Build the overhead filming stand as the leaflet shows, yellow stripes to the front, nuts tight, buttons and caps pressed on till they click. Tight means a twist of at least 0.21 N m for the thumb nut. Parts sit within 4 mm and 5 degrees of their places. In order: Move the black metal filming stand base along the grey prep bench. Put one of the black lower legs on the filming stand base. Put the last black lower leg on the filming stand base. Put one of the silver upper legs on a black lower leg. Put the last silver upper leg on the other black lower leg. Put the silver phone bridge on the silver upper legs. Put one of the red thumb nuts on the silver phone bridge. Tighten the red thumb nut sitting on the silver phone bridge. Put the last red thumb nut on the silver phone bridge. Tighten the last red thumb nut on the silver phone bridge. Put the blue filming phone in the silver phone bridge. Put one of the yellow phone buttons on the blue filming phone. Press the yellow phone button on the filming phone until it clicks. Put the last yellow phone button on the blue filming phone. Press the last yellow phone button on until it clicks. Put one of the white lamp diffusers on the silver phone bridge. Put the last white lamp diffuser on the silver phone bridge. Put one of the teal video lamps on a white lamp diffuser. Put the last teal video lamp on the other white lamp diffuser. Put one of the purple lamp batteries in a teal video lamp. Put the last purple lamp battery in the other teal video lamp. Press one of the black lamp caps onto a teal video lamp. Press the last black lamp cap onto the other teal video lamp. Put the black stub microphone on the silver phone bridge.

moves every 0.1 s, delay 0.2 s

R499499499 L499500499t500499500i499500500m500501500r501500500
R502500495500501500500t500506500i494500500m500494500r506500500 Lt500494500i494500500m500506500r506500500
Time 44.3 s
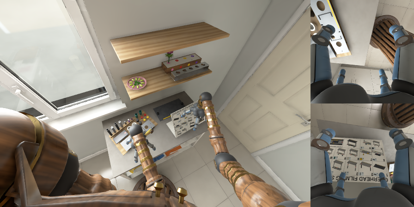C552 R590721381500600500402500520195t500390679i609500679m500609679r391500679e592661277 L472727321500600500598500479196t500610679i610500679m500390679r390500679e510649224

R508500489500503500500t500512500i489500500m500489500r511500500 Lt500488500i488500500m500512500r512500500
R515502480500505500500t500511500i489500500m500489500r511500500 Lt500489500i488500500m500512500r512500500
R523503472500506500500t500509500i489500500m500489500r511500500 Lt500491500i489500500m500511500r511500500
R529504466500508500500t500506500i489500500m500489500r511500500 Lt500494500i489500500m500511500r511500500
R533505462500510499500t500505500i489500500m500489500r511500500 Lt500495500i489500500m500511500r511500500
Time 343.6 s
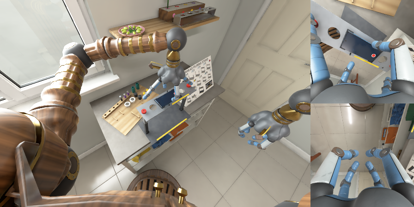C552 R621638306500600500518500598038t500471679i528500679m500529678r472500679e673575215 L521617363500600500462500592089t500554679i645500658m500446679r357500660e418564364

Li478500510m500467495r517500507
Lt500516496r509500503
Lt500508498
Li499500501
Lt500499500
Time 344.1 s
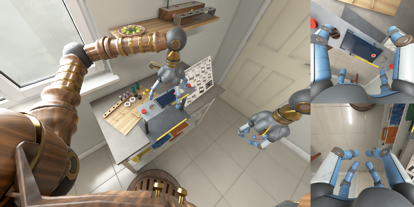C552 R621638306500600500518500598038t500471679i528500679m500529678r472500679e673575215 L521617363500600500462500592196t500609679i610500678m500392679r388500678e418564364

L497499500t500494500i496500501m500502500r504500500
L491499503t500489500i490500500m500508500r509500500
L484499507t500488500i488500500m500512500r512500500e486498497
L474500512t500490500i489500500m500511500r511500500e476485493
L465500517500501500500t500493500i489500500m500511500r511500500e466480489
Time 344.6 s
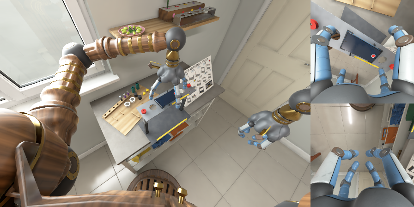C552 R621638306500600500518500598038t500471679i528500679m500529678r472500679e673575215 L519617363500600500462500592192t500605679i605500679m500394679r394500679e416564363

L458500521t500495500i489500500m500511500r511500500e464492487
L455501523500502500500t500495500i489500500m500511500r511500500e462504485
L455502525t500494500i489500500m500511500r511500500e467504485
L457507524501502500500t500493500i489500500m500511500r511500500e470508485
L462510523501502500500t500492500i489500500m500511500r511500500e476509487
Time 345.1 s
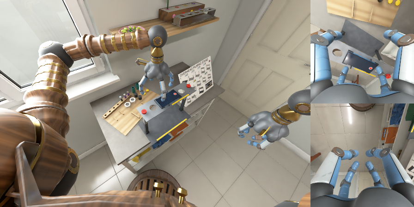C552 R621638306500600500518500598038t500471679i528500679m500529678r472500679e673576215 L499618375501600500464501593158t500591679i586500679m500414679r414500679e395560355

L467515522500502501500t500491500i489500500m500511500r511500500e481510490
L475521519500502501500t500491500i488500500m500511500r511500500e489511493
L483527514501502500500t500491500i488500500m500512500r512500500
L492534509501502500500t500491500i488500500m500512500r512500500
L498541505501502500500t500491500i488500500m500512500r512500500
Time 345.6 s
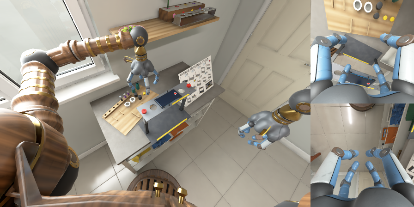C552 R622639306500600500518500598038t500471679i528500679m500529678r472500679e673575215 L482625386500600499468501595131t500579679i571500679m500429679r429500679e385565350

L503544504501502500500t500489500i488500500m500513500r513500500e506522502
L504544506501503500500t500488500i487500500m500513500r513500500
L503542511t500488500i487500500m500513500r513500500
L502538516501502500500t500487500i487500500m500513500r513500500e511526502
L499536523501502500500t500487500i487500500m500513500r513500500e512525502
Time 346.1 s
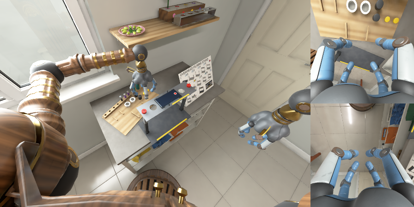C552 R622638306500600500519500598038t500471679i528500679m500529678r472500679e673575215 L482647391500600500472500596097t500563679i552500679m500447679r447500679e386576349

L496533529501502500500t500487499i487500499m500513499r513500499
L493531534501502500500t500487499i488500499m500512499r512500499
L492528538501502500500t500487500i494500500m500506500r506500500
L490526541501502500500t500489500i496500500m500504500r505500500
L490526542t500498500r502500500
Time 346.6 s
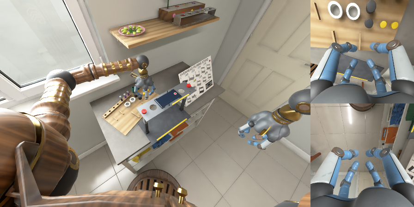C552 R622638306500600500518500598038t500471679i528500679m500529678r472500679e673575215 L480669407500600499477501597054t500541678i532500679m500468679r468500679e394589351

L489525542t500494497i487500495m500513495r513500495e522508508
L490523539t500498500i499500500m500501500r501500500e523506508
L493519528t500497501
L496514516t500499501
L497508507t500497498i497500498m500504498r504500498
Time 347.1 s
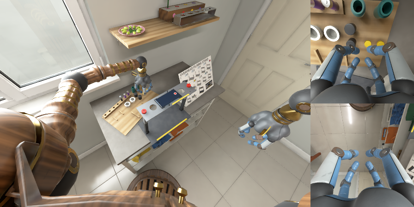C552 R622638306500600500518500598038t500471679i528500679m500529678r472500679e673575215 L475683428500600498478501598037t500531678i525500677m500475677r475500677e405594355

L498504502t500498500i501500500m500499500r499500500
L499502499
hold
Li502500501r498500501
hold
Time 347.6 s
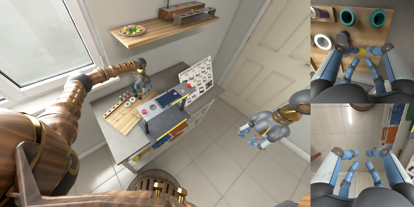C552 R622638306500600500518500598038t500471679i528500679m500529678r472500679e673575215 L475687432500600500478500598037t500529678i527500678m500472678r473500678e407595355

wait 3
L500499499
hold
hold
L499499499
hold
L499501499
L499506500
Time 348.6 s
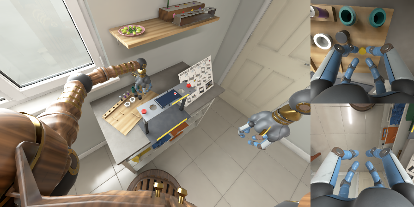C552 R622638306500600500518500598038t500471679i528500679m500529678r472500679e673575215 L475687432500600500478500598039t500529679i529500679m500471678r471500679e407595355

L499510500500501499500
L498512500
L498511500
L499508499
L499505499
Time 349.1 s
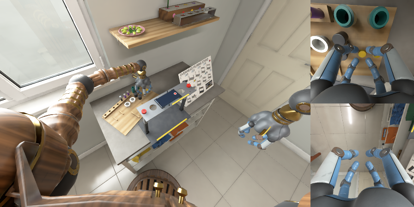C552 R622638306500600500518500598038t500471679i528500679m500529678r472500679e673575215 L475691432500600500479500598039t500529679i529500679m500471678r471500679e407598355

hold
hold
Lt500497500i498500500m500502500r503500500
Lt500492500i492500500m500507500r508500500
Lt500497499i496500498m500503499r504500498
Lt500489494i483500491m500517492r517500491
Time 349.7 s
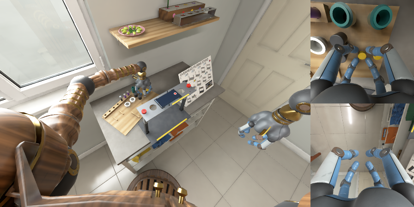C552 R622638306500600500518500598038t500471679i528500679m500529678r472500679e673575215 L475693432500600500479500598036t500528679i528500679m500472679r472500679e408599354

Lt500497500i497500500m500503500r504500500
Lt500501502i505500502m500497502r496500502
Lt500494496i489500494m500510494r511500494
Lt500482488i473500482m500527482r527500482
L499499499t500473483i462500474m500538473r538500473
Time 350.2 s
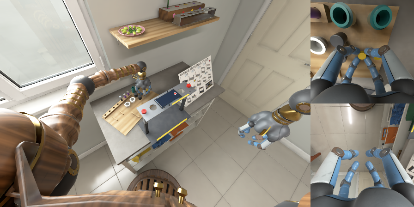C552 R622638306500600500518500598038t500471679i528500679m500529678r472500679e673575215 L475693432500600500479500598026t500522679i524500678m500477678r477500678e408599354

L499496499m500536476r536500475
L499492499r535501476
L499488499m497534477r533502477
L499486499i463496474m495535476r533503477e501490504
L499485499r533504477e501490504
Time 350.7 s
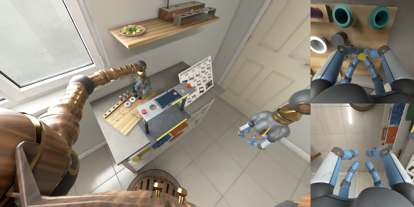C552 R622638306500600500518500598038t500471679i528500679m500529678r472500679e673575215 L475691432500600500479500598019t500519676i521503676m503481676r483498675e408598354

L499486499
L499492499
hold
hold
L502495493
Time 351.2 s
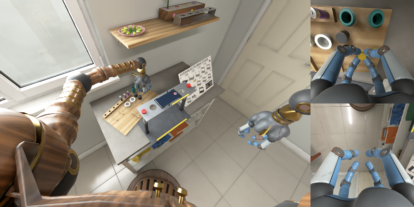C552 R622638306500600500518500598038t500471679i528500679m500529678r472500679e673575215 L475685432500600500479500598019t500519677i520501676m502481676r482499676e406595355

L506489485
L510483477i464496474m496535475r534504475
L513479471
L515475465e491491499
L517472461e492489500
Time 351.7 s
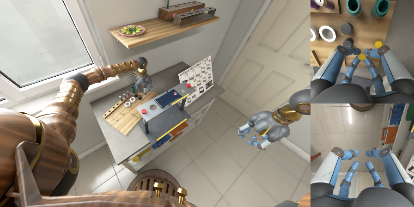C552 R622638306500600500518500598038t500471679i528500679m500529678r472500679e673575215 L479679423500600501479499598019t500519677i520501676m501481676r482499676e402593354

L517471460e495489501
L517470461
L515469464
L513468467
L511464472
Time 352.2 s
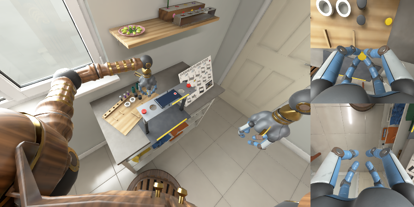C552 R622638306500600500518500598038t500471679i528500679m500529678r472500679e673575215 L489663403500600501479499598019t500519677i520500676m501481676r482500676e396587353

L510461476e502480505
L508457479
L508454481
L509455481
L511458479
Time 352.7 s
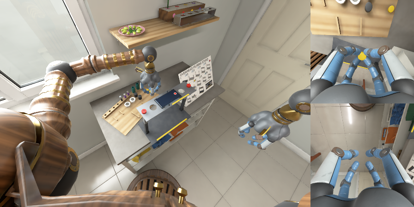C552 R622638306500600500518500598038t500471679i528500679m500529678r472500679e673575215 L494644391500600501479499598019t500519677i520500676m500481676r482500676e395579354

L513461477e511477507
L516465474
L518470470
L521475467
L523478464
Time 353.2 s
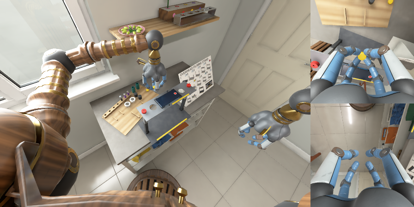C552 R622638306500600500518500598038t500471679i528500679m500529678r472500679e673575215 L503622377500600501479499598019t500519677i520500676m500481676r482500676e401566358

L525482461e526484509
L526484459e526466507
L526486459e527467506
L521491467499500500500e525485506
L514498476
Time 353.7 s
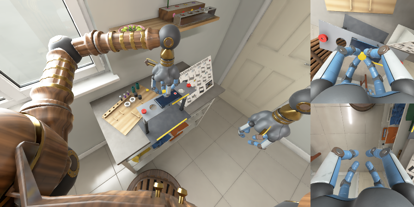C552 R621638306500600500518500598038t500471679i528500679m500529678r472500679e673575215 L517612356500600501479499598019t500519677i520500676m500481676r482500676e413553362

L507507486
L503512494
L500511498
L499508498
L499504498
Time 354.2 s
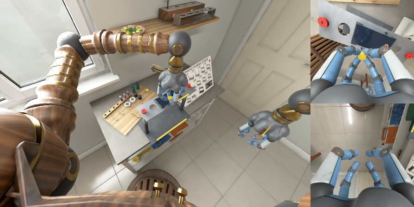C552 R621638306500600500518500598038t500471679i528500679m500529678r472500679e673575216 L521616349500600500479500598019t500519677i520500676m500481676r482500676e419555363

hold
hold
hold
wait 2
L498500499t501476484i464496474r534504475
hold
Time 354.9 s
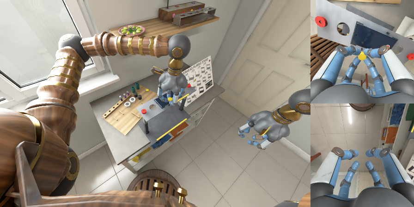C552 R621638306500600500518500598038t500471679i528500679m500529678r472500679e673575216 L522617349500600500479500598019t500519677i520500676m500481676r482500676e419556364

L498499500
L498499500
hold
Lt501476484i465499475m500535475r535502475
L498501498
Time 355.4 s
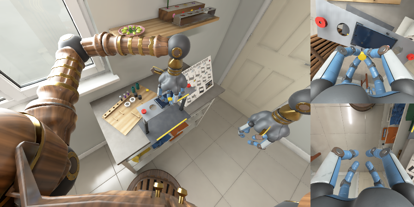C552 R621638306500600500518500598038t500471679i528500679m500529678r472500679e673575216 L521617350500600500479500598019t500519677i519499676m498481676r481502676e418556364

L498503498t501476484r536500474
L498504498
L498505499
L498505499i466500475m502535475r536499474
L498505498
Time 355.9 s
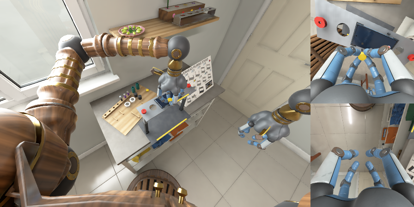C552 R621638306500600500518500598038t500471679i528500679m500529678r472500679e673575216 L521619349500600500479500598019t500519677i519499676m498481676r481502677e418557364

L498505498
L498505499
L499504499
L499504499e502499500
L499504499
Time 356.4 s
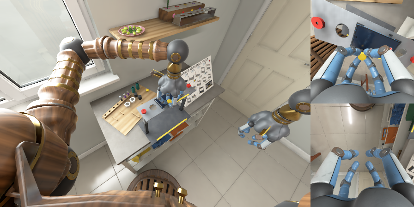C552 R621638306500600500518500598038t500471679i528500679m500529678r472500679e673575216 L521622349500600500479500598019t500519677i519500676m499481676r481501677e418559364

L499504499i465500476r536499474
L498505499
L498505499
L498505499
L498505499
